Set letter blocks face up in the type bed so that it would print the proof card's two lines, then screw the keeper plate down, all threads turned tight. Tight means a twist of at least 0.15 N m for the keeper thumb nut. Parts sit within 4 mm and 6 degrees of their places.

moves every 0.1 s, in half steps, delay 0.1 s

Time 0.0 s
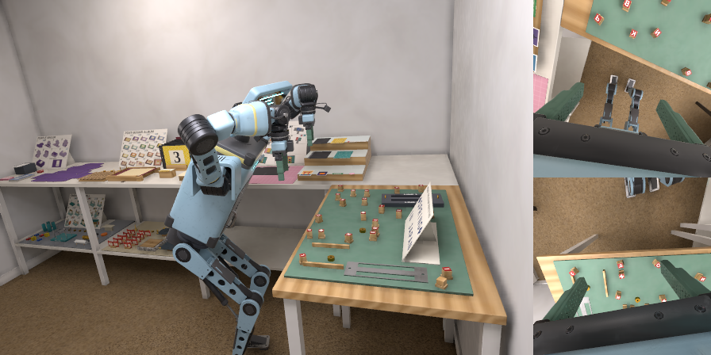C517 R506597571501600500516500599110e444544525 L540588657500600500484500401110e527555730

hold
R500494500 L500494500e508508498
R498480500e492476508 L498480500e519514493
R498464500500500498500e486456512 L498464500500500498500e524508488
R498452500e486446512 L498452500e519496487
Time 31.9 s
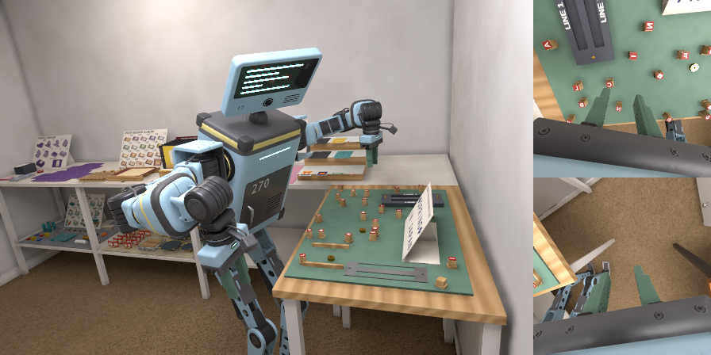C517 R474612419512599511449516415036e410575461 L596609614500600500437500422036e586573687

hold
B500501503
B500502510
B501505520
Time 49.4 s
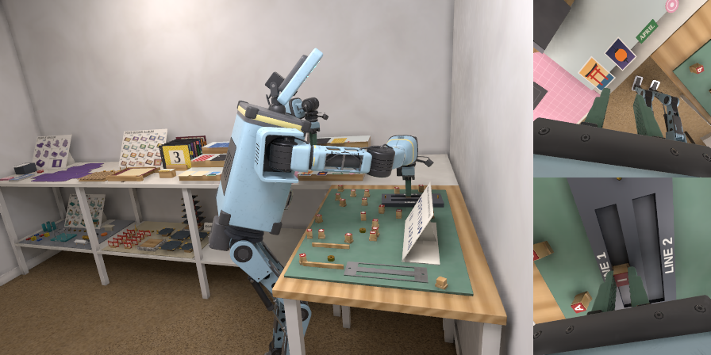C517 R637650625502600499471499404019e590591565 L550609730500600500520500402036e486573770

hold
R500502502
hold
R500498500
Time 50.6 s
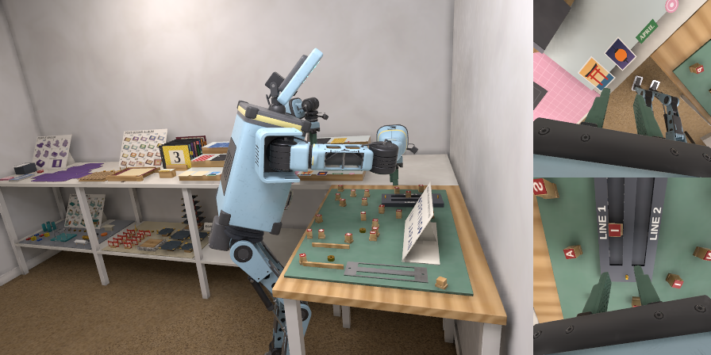C517 R616636627502600500506500400036e590586554 L550609730500600500520500402036e486573769

R373504505499440502500
R376504506499440502500
R378504506499440502500
R380512506500442502500e500506508
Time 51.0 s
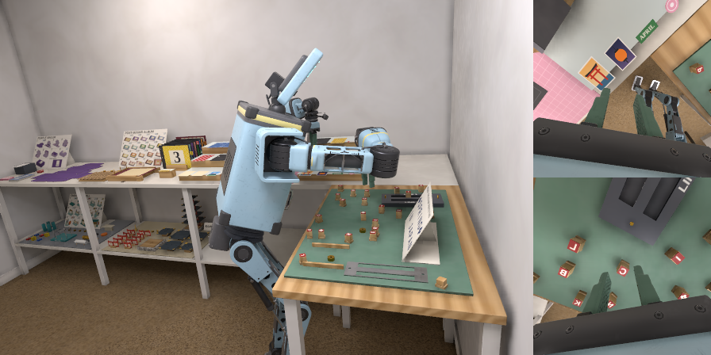C517 R589636628501600500550499413036e589588552 L550609730500600500520500402036e486573770

R386520504500444502500
R406522503499454502500
R433518504499468502500
R464512503500484502500
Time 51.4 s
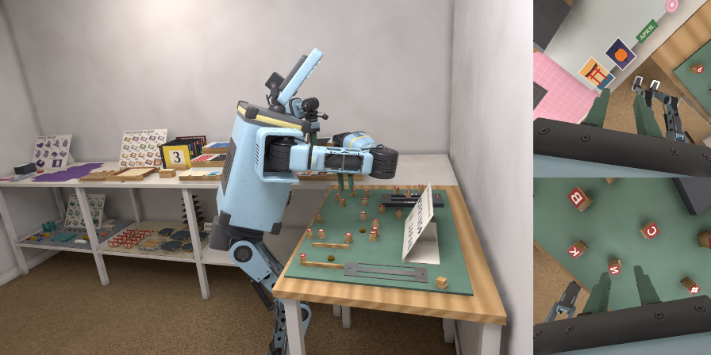C517 R569640629501600500576499435036e589591556 L550609730500600500520500402036e486573770

R488506501500494502500
hold
hold
R499526502
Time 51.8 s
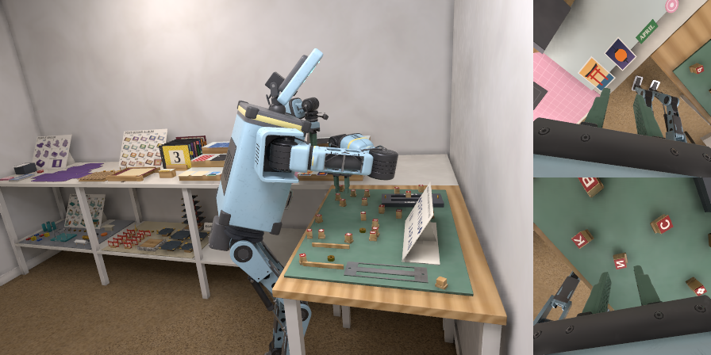C517 R568641629500600500577500437036e589591556 L550609730500600500520500402036e486573769

R499552502500502500500
R499558502
R500546500
R500528500
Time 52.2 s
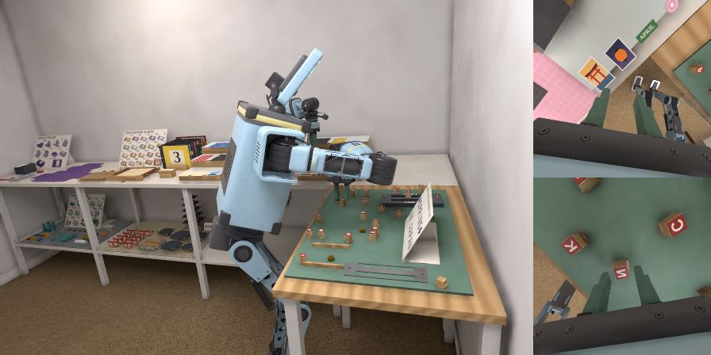C517 R567652630500600500577500436036e588597556 L550609730500600500520500402036e486573770

hold
hold
R500500500500500500464
hold
